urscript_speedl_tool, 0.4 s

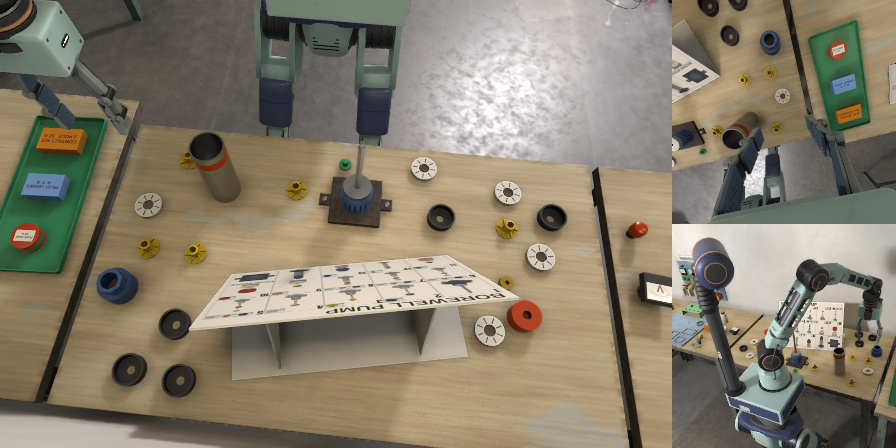R -353 533 400, 0 100 1, -99 0 10, 75. Base. Camera 784, 1 92 40, 100 -1 0

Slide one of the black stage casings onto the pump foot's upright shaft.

speedl(in_tool([0.187, -0.079, 0.126, 0.00, 0.00, 0.00]), a=5)
rq_move(117)
set_base([0.000, 0.000, 0.000])
